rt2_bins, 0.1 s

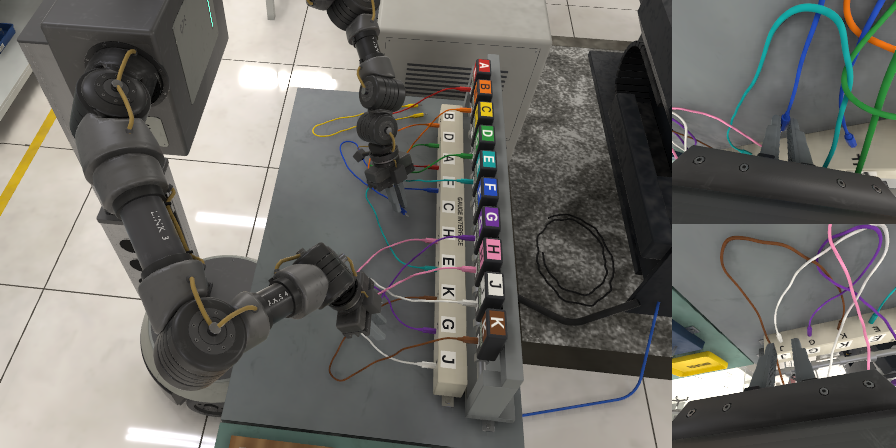R 508 -357 136, 50 0 -86, 1 100 0, 22. L 541 27 40, 35 -36 -87, 72 69 0, 11. Base. Camera 473 -879 1178, -6 59 -81, 99 11 1

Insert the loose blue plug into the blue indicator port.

0 128 128 128 128 128 128 205 123 134 142 128 128 128 255 128 128 128
